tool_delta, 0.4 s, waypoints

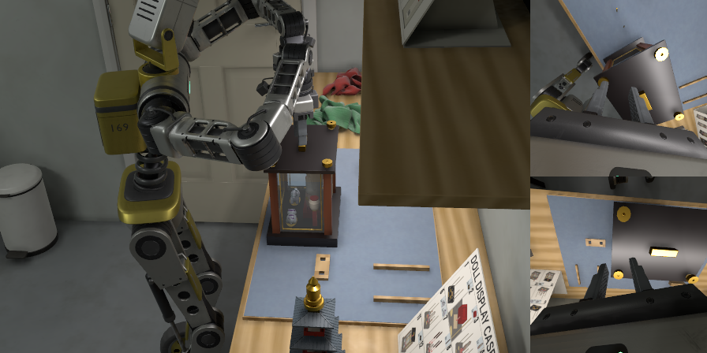R 35 843 1498, 0 100 0, -17 0 99, 36. L 29 842 1706, 0 100 0, 66 0 -75, 36. Base. Camera 1186, -3 54 84, 100 6 0

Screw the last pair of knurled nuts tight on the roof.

R517505500500500448503 L510511496500500448503
